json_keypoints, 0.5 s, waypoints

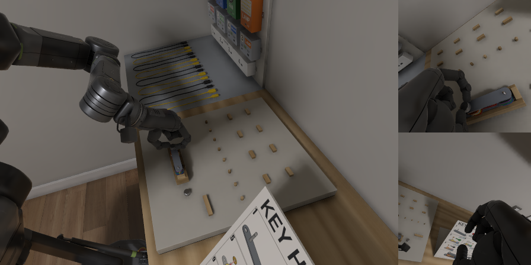R 298 46 563, 0 0 -100, 100 0 0, 11, tips 18 29 106, 17 65 108, 6 44 74, -10 40 66, -21 39 60. L 351 215 69, 0 0 -100, -90 -43 0, 0, tips 9 -37 106, 27 -56 108, 7 -45 70, -10 -42 62, -22 -41 56. Base. Camera 472 -204 533, -8 71 -70, 99 -1 -12
{"right": {"points": [297.9, 46.5, 682.8, 282.2, 46.0, 562.8, 313.2, 46.0, 562.8], "thumb": [17.6, 28.5, 106.4], "index": [17.4, 65.3, 107.7], "middle": [6.1, 43.8, 74.2], "ring": [-10.2, 40.0, 66.3], "little": [-21.0, 39.1, 60.0]}, "left": {"points": [351.5, 215.4, 189.4, 342.4, 210.9, 69.4, 360.5, 219.5, 69.4], "thumb": [9.2, -36.5, 105.9], "index": [27.2, -56.5, 107.8], "middle": [6.7, -44.6, 69.6], "ring": [-9.8, -41.6, 62.4], "little": [-21.9, -40.6, 56.1]}, "base": [0.0, 0.0, 0.000]}

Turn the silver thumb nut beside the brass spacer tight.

{"right": {"points": [297.6, 46.3, 682.9, 281.7, 46.2, 562.9, 313.5, 46.2, 562.9], "thumb": [17.8, 27.8, 106.5], "index": [17.7, 66.4, 108.0], "middle": [6.0, 44.0, 73.8], "ring": [-10.4, 39.9, 65.7], "little": [-20.4, 38.8, 59.9]}, "left": {"points": [351.4, 215.9, 188.2, 338.9, 209.9, 68.2, 364.2, 222.0, 68.2], "thumb": [18.2, -31.0, 106.1], "index": [18.7, -64.0, 107.9], "middle": [6.7, -44.6, 68.8], "ring": [-9.9, -41.6, 62.6], "little": [-20.9, -40.8, 55.2]}, "base": [-0.1, -0.1, 0.000]}
